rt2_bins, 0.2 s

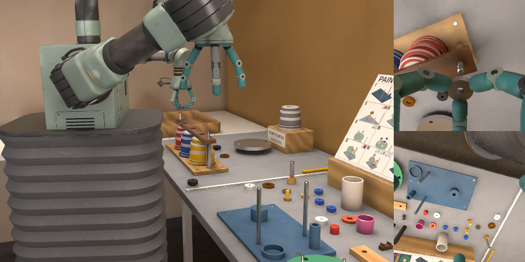R 342 -170 370, 0 0 -100, 0 100 0, 142, tips 0 -82 147, 71 41 147, -71 41 147. L 256 702 176, 0 0 -100, -43 90 1, 23, tips 0 21 132, 17 -9 132, -16 -9 132. Base. Camera 274 -1147 473, 3 98 -21, 100 -3 -2

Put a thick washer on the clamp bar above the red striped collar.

0 128 128 128 128 128 128 0 128 128 128 128 128 128 128 128 128 126 129 119 128 128 128 241 128 128 128 128 128 128 128 128 128 128 128 128
